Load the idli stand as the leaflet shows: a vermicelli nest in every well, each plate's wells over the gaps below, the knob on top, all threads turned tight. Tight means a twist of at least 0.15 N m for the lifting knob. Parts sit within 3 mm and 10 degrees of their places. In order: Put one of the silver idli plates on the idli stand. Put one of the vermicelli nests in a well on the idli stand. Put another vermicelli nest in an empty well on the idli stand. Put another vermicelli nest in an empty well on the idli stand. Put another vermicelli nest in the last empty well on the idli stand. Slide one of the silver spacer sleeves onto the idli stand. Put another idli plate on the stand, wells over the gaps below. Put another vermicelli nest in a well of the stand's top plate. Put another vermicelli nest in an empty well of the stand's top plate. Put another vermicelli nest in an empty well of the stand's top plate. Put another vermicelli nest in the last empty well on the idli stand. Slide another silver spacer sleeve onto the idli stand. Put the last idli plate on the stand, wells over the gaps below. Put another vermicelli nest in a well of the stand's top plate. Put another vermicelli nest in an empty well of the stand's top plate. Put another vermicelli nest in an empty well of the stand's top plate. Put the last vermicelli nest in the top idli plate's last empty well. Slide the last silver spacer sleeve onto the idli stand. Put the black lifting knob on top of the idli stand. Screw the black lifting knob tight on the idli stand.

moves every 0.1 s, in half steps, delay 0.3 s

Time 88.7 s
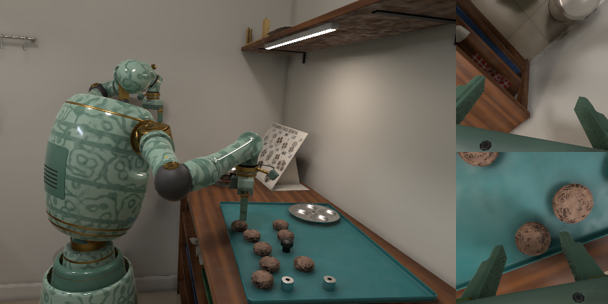C511 R520598498500600500494500400066e472559446 L411556666500600500428500569110e342519673

R491526502
R496524501
R498520499
R501512498
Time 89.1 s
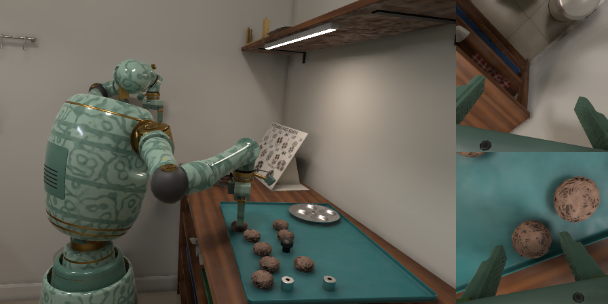C511 R518604498500600500494500400066e470560446 L411556666499600500428500569110e342519673

hold
hold
R498498499500500500478
Re498506499
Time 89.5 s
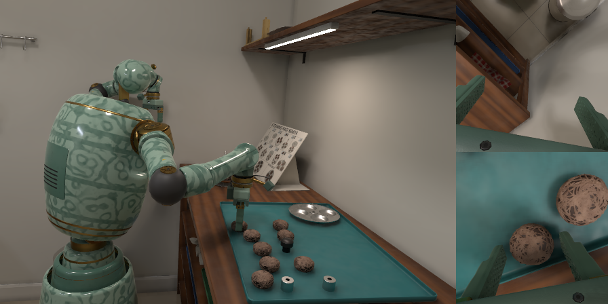C511 R518607498500600500494500400066e469562445 L411556666499600500428500569110e342519673

hold
R500500500
R500500500500500500496
hold
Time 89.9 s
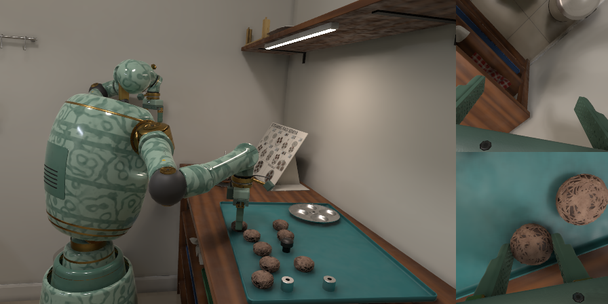C511 R518607498500600500494500400047e469562445 L411556666499600500428500569110e342519673

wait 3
R500500500
hold
hold
R501476502
R502448509
R500434535500498500500
R499438565500496500500e570482525
R499456592500494500500e591486538
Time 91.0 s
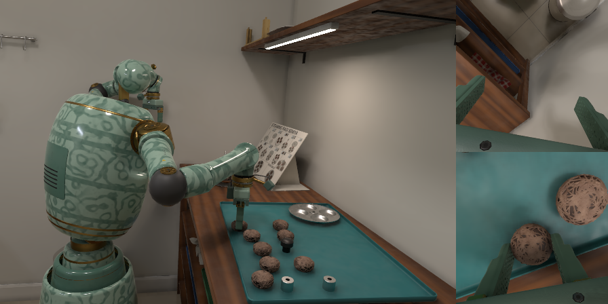C511 R518605498500600500494500400046e470562446 L411556666499600500428500569110e342519673

R499476606500492500500e596484554
R497486612500492500500e600474562
R498490610502494501500
R499490613502494501500
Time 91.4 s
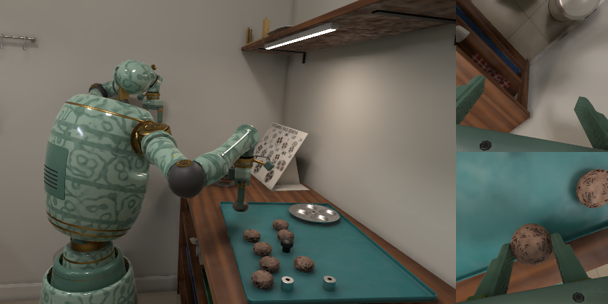C511 R518593510501600500497500400046e483557450 L411556666499600500428500569110e342519673

R501488613502492501500
R499488613502492499500
R497490612502492499500
R499490615502492501500
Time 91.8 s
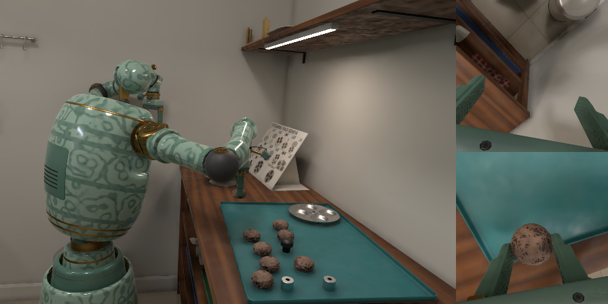C511 R518591534500600499502499400046e504550465 L411556666499600500428500569110e342519673

R499490613502494501500e543456605
R499490613504494499500
R499488613502492499500
R499490613502492501500
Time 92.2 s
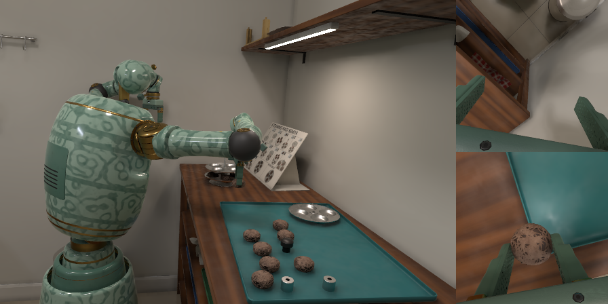C511 R518588558500600499508499400046e518539487 L411556666499600500428499569110e342519673

R501490613502492501500
R501488615502492499500
R499488613502494499500
R499490613502494499500
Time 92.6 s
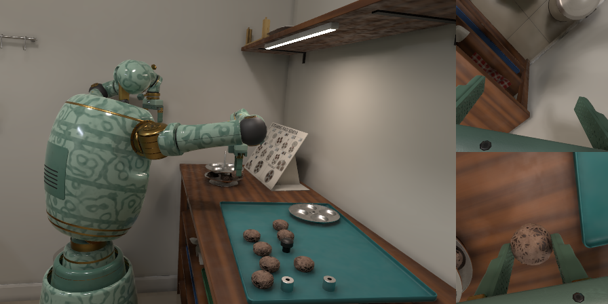C511 R518586581500600499513499401046e523532510 L411556666499600500428499569110e342519673

R501490613502492499500
R501490613502492499500
R501490609502492499500
R501492588
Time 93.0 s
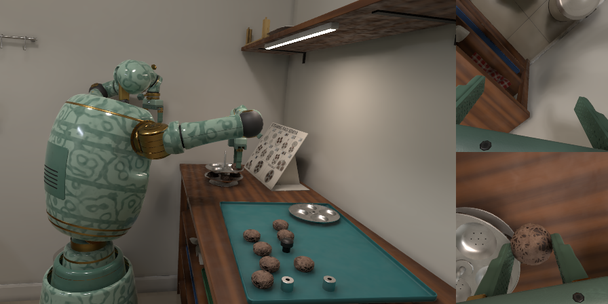C511 R518584605500600499518499402046e522530534 L411556666499600500428499569110e342519673

R501492565503496497500
R502494534
hold
R502500501500500500500
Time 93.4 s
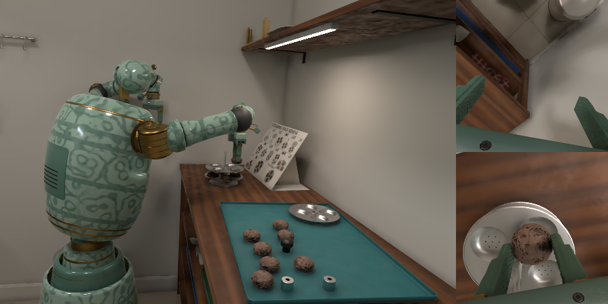C511 R517582627499600499523500403046e514529556 L411556666499600500428500569110e342519673

hold
hold
R489506515
R478514531
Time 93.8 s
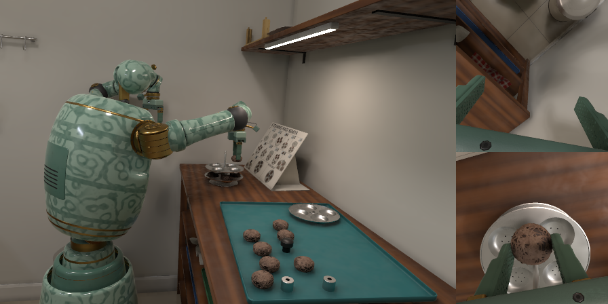C511 R518581632500600500524500403046e511529560 L411556666499600500428500569110e342519673

R471522541
R473526540
R482524526
R490524512
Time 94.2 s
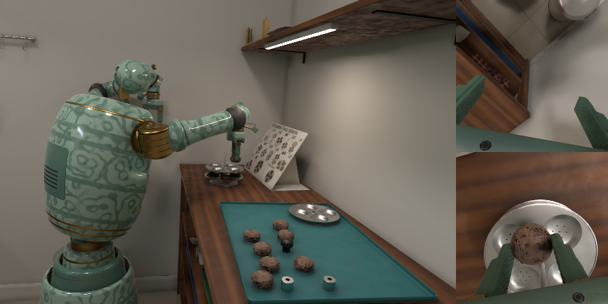C511 R516583635500600500524500403046e509530564 L411556666499600500428500569110e342519673

R497522503
R498520501500500500510
R498512499
hold
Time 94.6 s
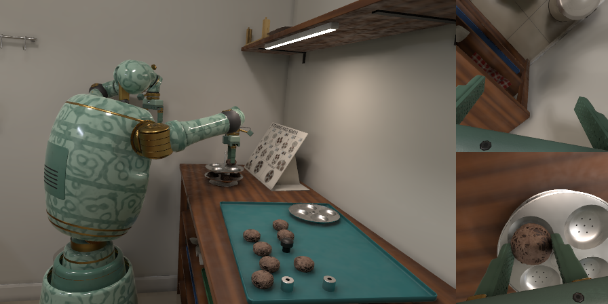C511 R512589641500600500524500403046e505534569 L411556666499600500428500569110e342519673

R501500498
hold
hold
hold
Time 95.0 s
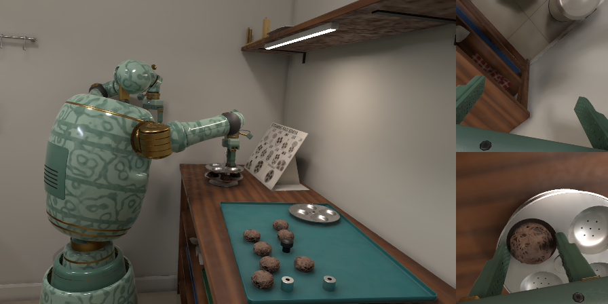C511 R511592641500600500524500403056e505535570 L411556666500600500428500569110e342519673

R501470498
R502446492500500500510
R509440465501502498500
R518452432501504496500
R530474407501506496500
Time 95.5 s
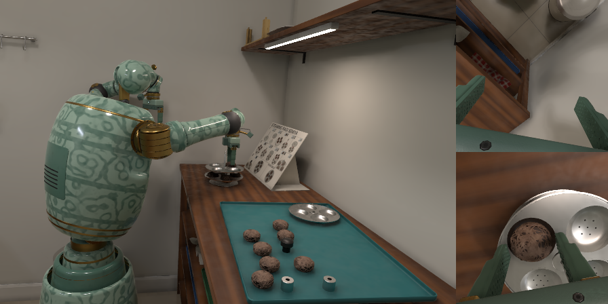C511 R512588641500600500524500403056e505534570 L411556666499600500428500569110e342519673

R532496393501506496500
R533508391502506494500
R534508389500506494500
R532508388499508496500
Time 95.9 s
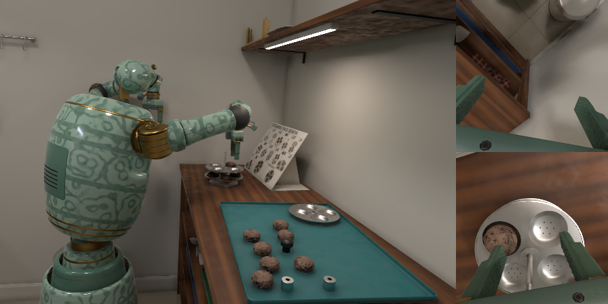C511 R516580626503600501521500402066e513527557 L411556666500600500428500569110e342519673

R532508388499508496500
R534508389499508496500
R534508389499508496500
R532508386499506496500
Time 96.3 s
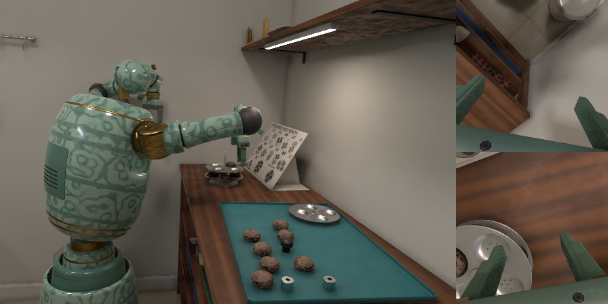C511 R523582604508600502516501401066e521528533 L411556666500600500428500569110e342519673

R532508388498506493500
R531508390498508493500
R532510388499508496500
R534510389499506496500
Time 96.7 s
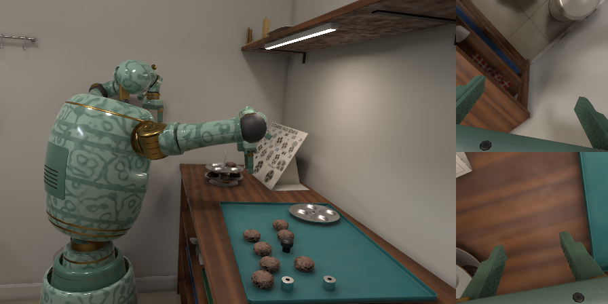C511 R530584580512599502511501401066e523531510 L411556666500600500428500569110e342519673

R534510387498506493500
R534508389498508493500
R531508390498508493500
R534508389498508493500
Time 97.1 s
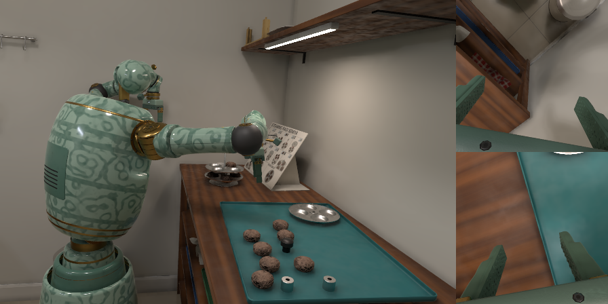C511 R537586557516599502506501400066e518537488 L411556666500600500428500569110e342519673

R534508389497508495500
R534508389497508495500e444552443
R531510390498506493500
R531516390498506493500
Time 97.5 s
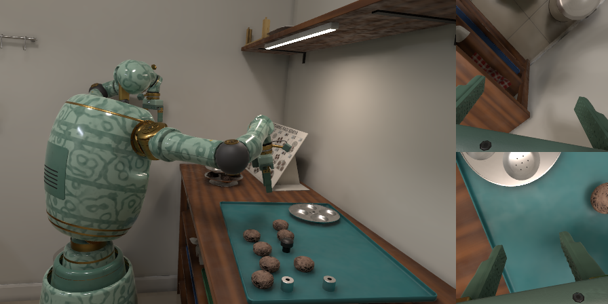C511 R544588534521598501501501400066e508547470 L411556666500600500428500569110e342519673

R529526398497506495500
R521538429499506496500
R512544462
R503532484
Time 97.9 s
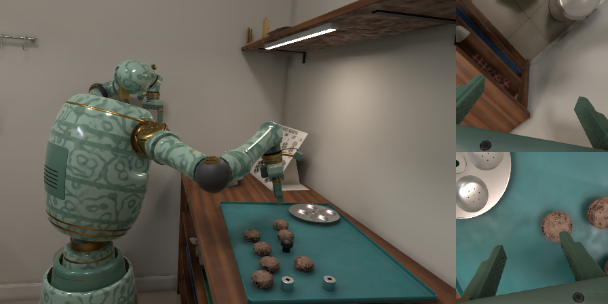C511 R551591512525597500496501400066e496557459 L411556666500600500428500569110e342519673

hold
hold
hold
R498514499
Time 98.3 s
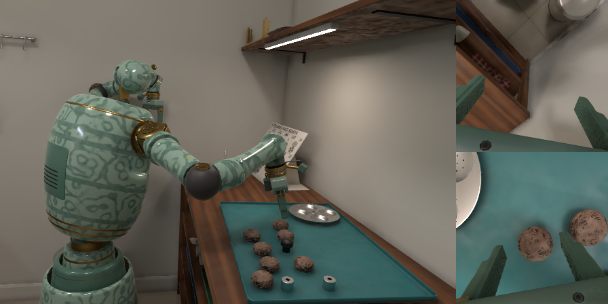C511 R553598504526597499494501400066e490560455 L411556666499600500428500569110e342519673

R496528499
R496530499
R496526499
R498524499
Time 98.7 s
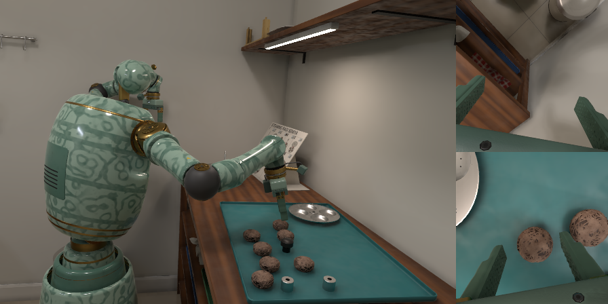C511 R553600504526597499494500400066e489561455 L411556666500600500428500569110e342519673

R498520499
R498512499
R500504500
hold
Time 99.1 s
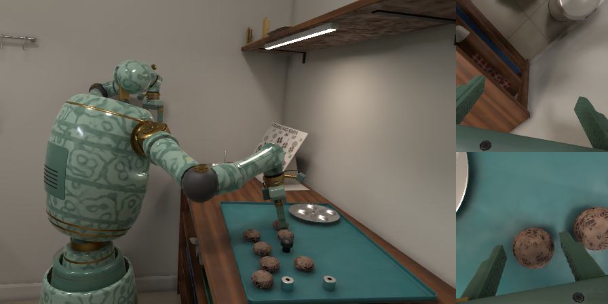C511 R553606504526597499494500400066e488562454 L411556666499600500428500569110e342519673

R500500500498500499477
hold
R498498499
hold
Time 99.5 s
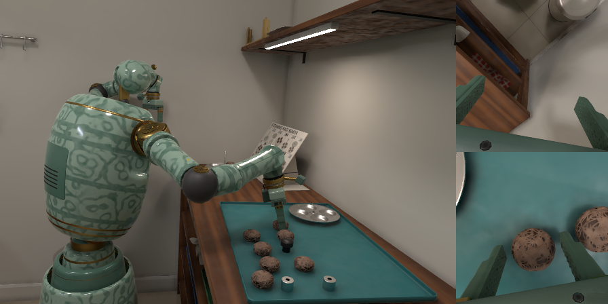C511 R553607504526597499494500400066e488562454 L411556666499600500428500569110e342519673

hold
hold
R500474500
R496450505
R485434529
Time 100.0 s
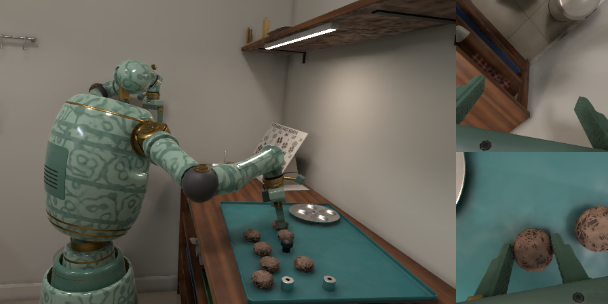C511 R553607504526596498494500400046e488562454 L411556666499600500428500569110e342519673

R471434554
R462450578499498502500e541478525
R454472591
R451484594
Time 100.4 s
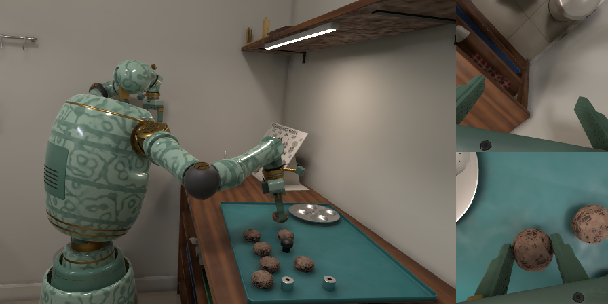C511 R551598507527596498494500400046e490559455 L411556666499600500428500569110e342519673

R448486597502498501500
R447486599
R450486598502498501500
R450486596
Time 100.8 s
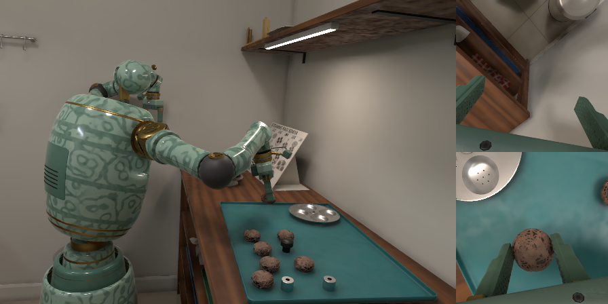C511 R543591524526597498495499400046e500553461 L411556666499600500428500569110e342519673

R450486598502498501500e552444583
R450486598e548444592
R449484600502498501500e543448601
R448486597e531456604
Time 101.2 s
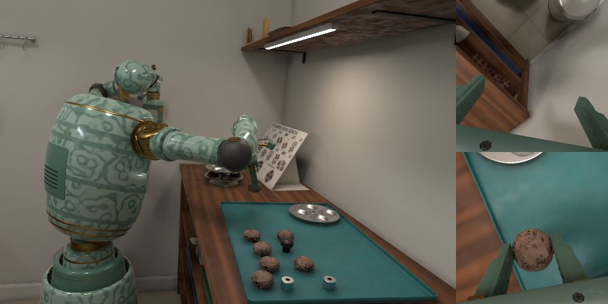C511 R532588545526596498496499400046e511544475 L411556666499600500428500569110e342519673

R450486598502498501500e526460608
R450486598502498501500e518464608
R448484597e510470614
R448484597502498501500
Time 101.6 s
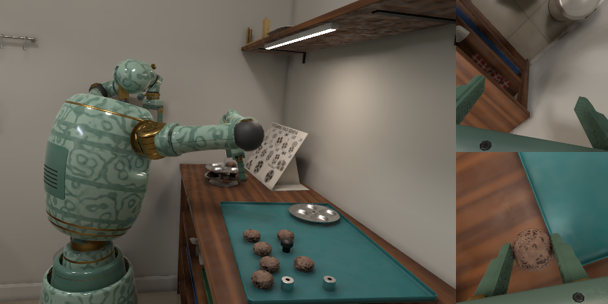C511 R521585566526596499497499400046e520533496 L411556666499600500428499569110e342519673

R450486598
R449486600502498501500
R450486598502498501500
R450484598
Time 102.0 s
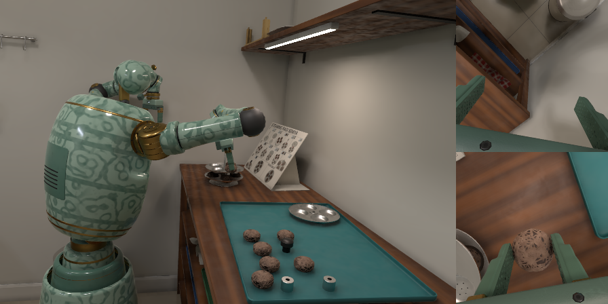C511 R511582586526597499498499400046e522526519 L411556666499600500428500569110e342519673

R450486596502498501500
R450490598
R453494594502498499500
R463508573
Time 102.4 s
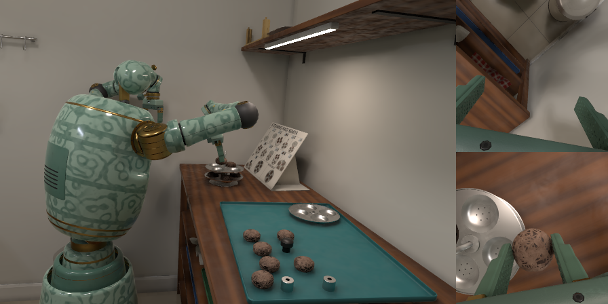C511 R500579607526597499499499400046e518523542 L411556666499600500428500569110e342519673

R476522545502498499500
R490520520
hold
hold
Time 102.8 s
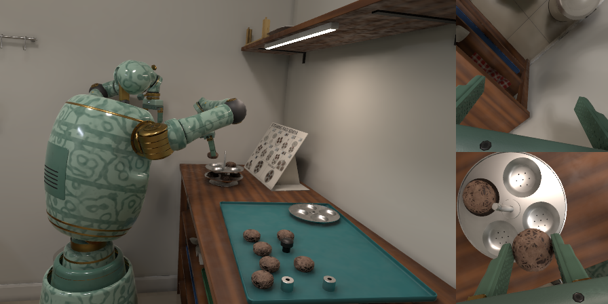C511 R491578625526597500500499400046e509523561 L411556666499600500428500569110e342519673

R500498500
R501500502
R509508517
R517516532
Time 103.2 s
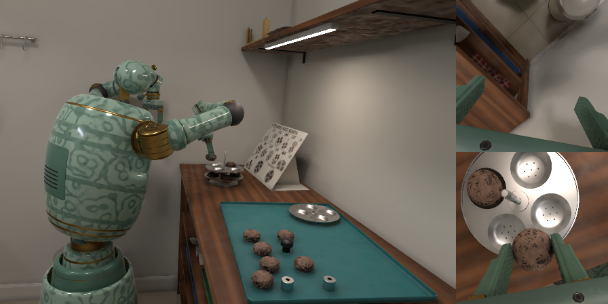C511 R489581628526597501501500400046e507524563 L411556666499600500428500569110e342519673

R523524542
R523526542
R515524527
R507524512
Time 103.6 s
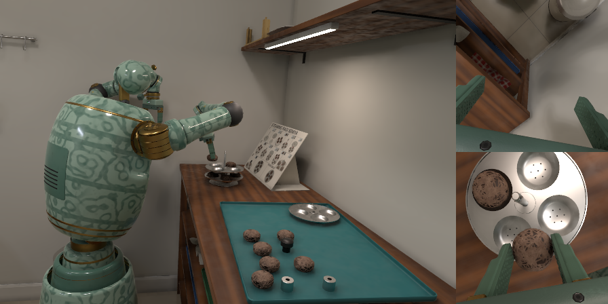C511 R491582631526597500501500400046e506526566 L411556666499600500428500569110e342519673

R501522502
R500522500500500500510
R500514500
hold
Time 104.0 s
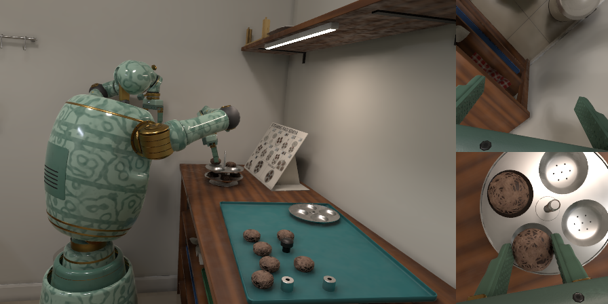C511 R495588638526597500501500400046e504530570 L411556666499600500428500569110e342519673

hold
hold
hold
R499474498
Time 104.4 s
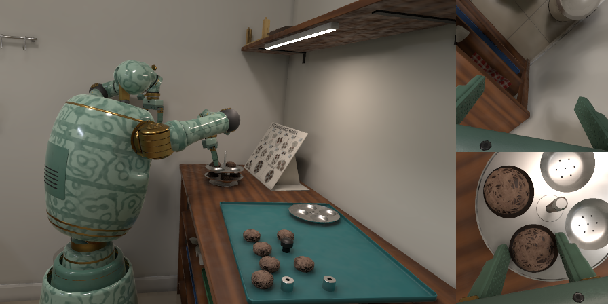C511 R495591638526597500501500400056e504532570 L411556666500600500428500569110e342519673

R500450494500500500510
R505440468501500502500
R513448437
R520472412499502504500
R521494398498502506500
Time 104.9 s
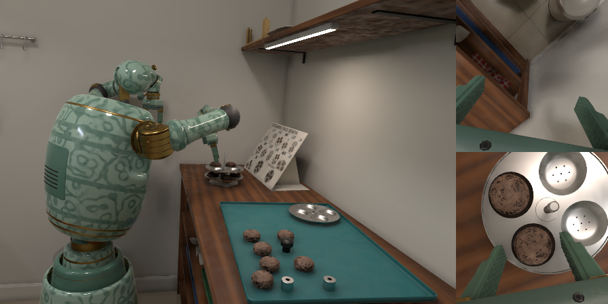C511 R495585637526597500501500400066e504529569 L411556666500600500428500569110e342519673

R520506391498502506500
R523508390498502506500
R523508390498502506500
R520508391498502506500
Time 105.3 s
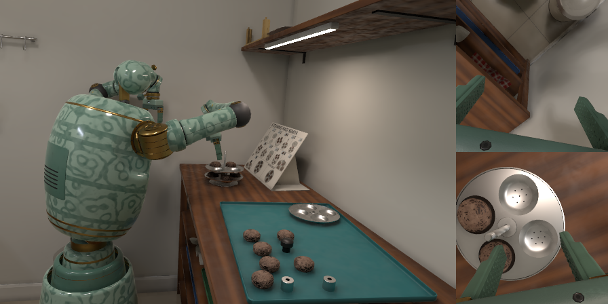C511 R499580618523597501500501400066e513525554 L411556666500600500428500569110e342519673

R520508391498502506500
R522508392498502506500
R522508392498502506500
R522508394498502506500
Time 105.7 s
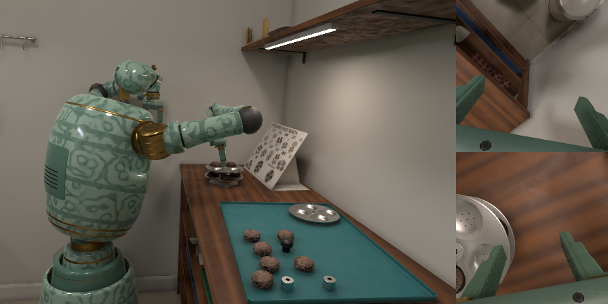C511 R504582595519598501499501400066e521527532 L411556666500600500428500569110e342519673

R522508392498502506500
R522508392498500506500
R521508389498500506500
R520508391498502506500
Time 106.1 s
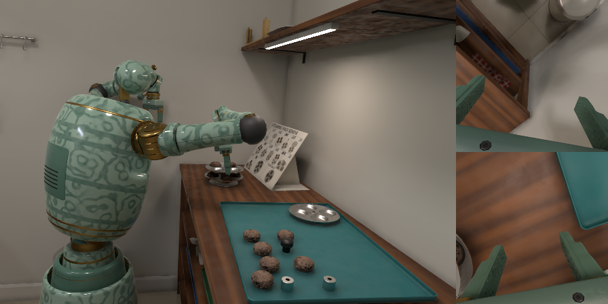C511 R509584573516599501498501400066e523531507 L411556666500600500428500569110e342519673

R522508392498502506500
R522508392498502506500
R522508392498502506500
R522508394496502505500
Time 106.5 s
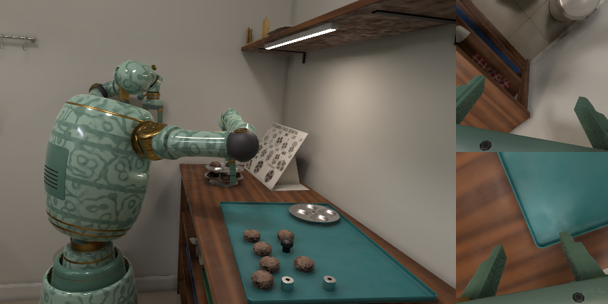C511 R513585550511599501497501400066e515540481 L411556666500600500428500569110e342519673

R522508392496502505500
R522508392499502504500
R523508390499502504500
R521508389498502506500e418498452
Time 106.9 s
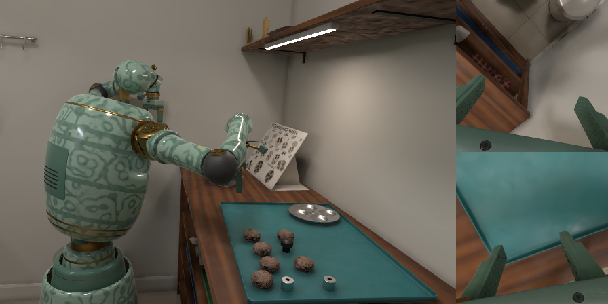C511 R518587528507600501496501400066e500552462 L411556666500600500428500569110e342519673

R522508392e424482460
R522510392497502503500e434482470
R522518392498502506500e440490476
R522526400e451492483
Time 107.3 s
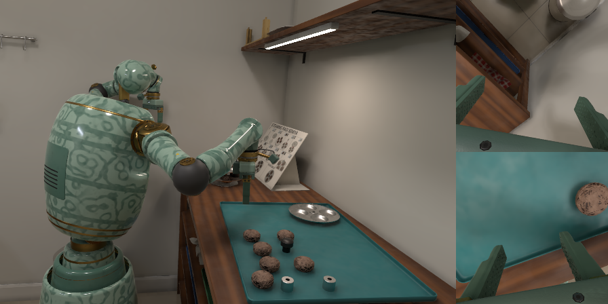C511 R523589505503600501495501400066e483556450 L411556666500600500428500569110e342519673

R515536431498500501500e467504490
R507542464498500501500e486514498
R502528486
R500510494
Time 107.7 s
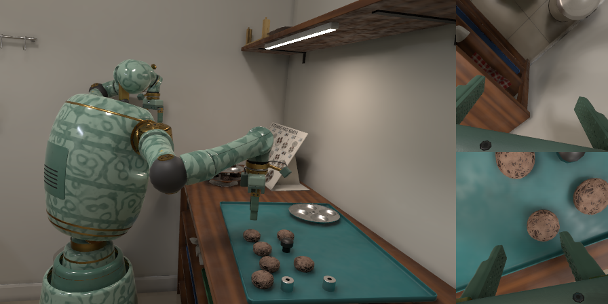C511 R527594484500600501494501400066e470554444 L411556666500600500428500569110e342519673

R499500498
hold
R500502500
R496514501
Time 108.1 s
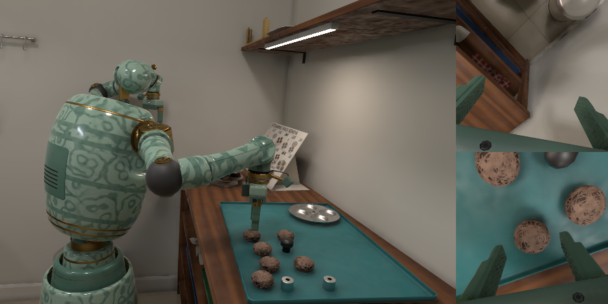C511 R528598482500600500494500400066e468556444 L411556666500600500428500569110e342519673

R491524502
R491528502
R496526501
R498524499
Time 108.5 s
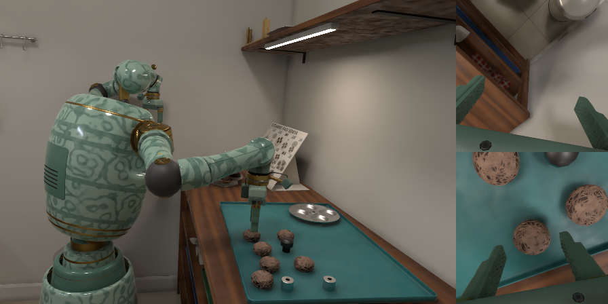C511 R527601482500600500494500400066e467556444 L411556666499600500428500569110e342519673

R498520499
R498512499
hold
hold
